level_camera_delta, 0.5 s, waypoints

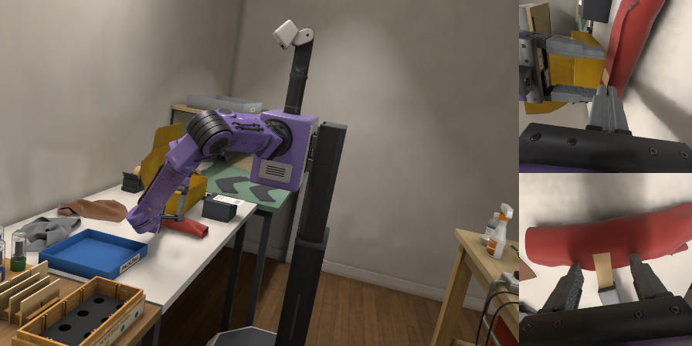R -236 483 1361, -3 98 -20, 99 0 -17, 66. L -250 490 1309, 6 29 95, -5 96 -29, 2. Base. Camera 554, 4 22 98, 99 -17 0

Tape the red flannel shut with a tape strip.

R500511503500500500500 L501504502500500500501 B500500500
